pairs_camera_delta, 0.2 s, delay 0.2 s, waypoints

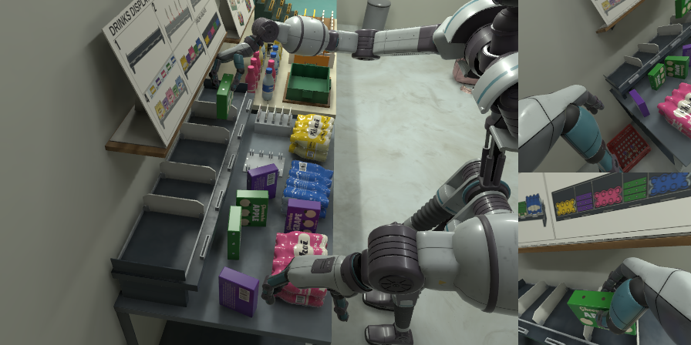R -122 -318 1484, -13 99 2, -99 -13 8, 32, tips 21 31 153, 30 83 154, 5 84 154. L 96 259 809, -4 75 66, 94 25 -22, 119, tips 21 14 152, 30 -130 154, 6 -130 154. Base. Camera 1089, 5 -74 -67

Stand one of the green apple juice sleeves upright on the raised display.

R: position x=-2 y=+2 z=+2 rotation rx=+0.0 ry=-0.1 rz=+0.0 grip=-15 thumb thumb_x=+3 thumb_y=+34 thumb_z=-12 index index_x=-1 index_y=-23 index_z=-8 middle middle_x=+1 middle_y=-14 middle_z=-5 | L: position x=+0 y=+0 z=+0 rotation rx=+0.0 ry=+0.1 rz=+0.1 | base forward=+0 left=+0 turn_left=+0.0
